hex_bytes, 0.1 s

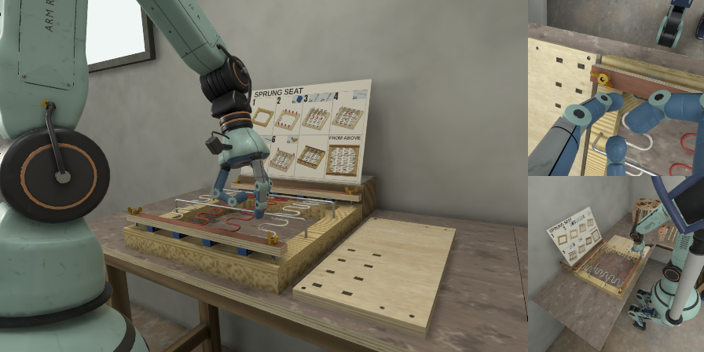R -19 167 569, 20 93 -30, -54 36 76, 9, tips 0 0 147, 17 10 109, -16 9 108. Base. Camera 283, -1 18 98, 100 4 0

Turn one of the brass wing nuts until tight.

7B778E8978077F97FAEEC800800800800800800800800800800800800
